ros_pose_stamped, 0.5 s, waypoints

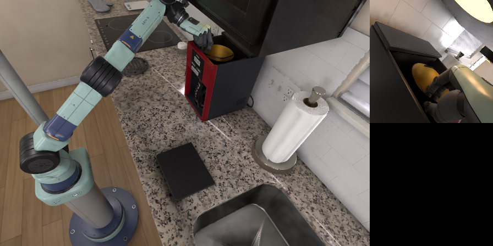R -63 710 288, 29 23 -93, 73 57 37, 0, tips 14 39 124, 24 53 125, 6 52 125, -10 42 56, -22 42 51. Camera 589 285 719, -57 31 -76, 43 90 5
pose: {position: {x: -0.0634, y: 0.7096, z: 0.2876}, orientation: {x: 0.429, y: 0.884, z: 0.168, w: 0.080}}
gripper: {position: 0.0000}
thumb: {thumb_x: 0.0143, thumb_y: 0.0389, thumb_z: 0.1237}
index: {index_x: 0.0236, index_y: 0.0527, index_z: 0.1245}
middle: {middle_x: 0.0064, middle_y: 0.0516, middle_z: 0.1248}
ring: {ring_x: -0.0101, ring_y: 0.0424, ring_z: 0.0561}
little: {little_x: -0.0219, little_y: 0.0421, little_z: 0.0511}

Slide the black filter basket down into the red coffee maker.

pose: {position: {x: -0.0640, y: 0.7096, z: 0.2852}, orientation: {x: 0.430, y: 0.886, z: 0.157, w: 0.073}}
thumb: {thumb_x: 0.0154, thumb_y: 0.0488, thumb_z: 0.1207}
index: {index_x: 0.0227, index_y: 0.0485, index_z: 0.1234}
middle: {middle_x: 0.0054, middle_y: 0.0445, middle_z: 0.1217}
ring: {ring_x: -0.0102, ring_y: 0.0426, ring_z: 0.0558}
little: {little_x: -0.0213, little_y: 0.0414, little_z: 0.0512}
